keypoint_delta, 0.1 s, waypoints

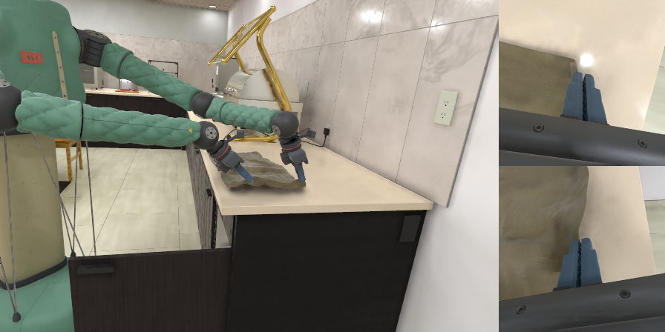R 23 322 981, 70 68 21, 37 -10 -92, 2. L 210 322 1032, 40 90 20, 24 11 -96, 2. Camera 1248, 2 28 96, 100 -8 0

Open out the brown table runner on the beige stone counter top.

R502527484502499496499500504 L501527485502500496500499504
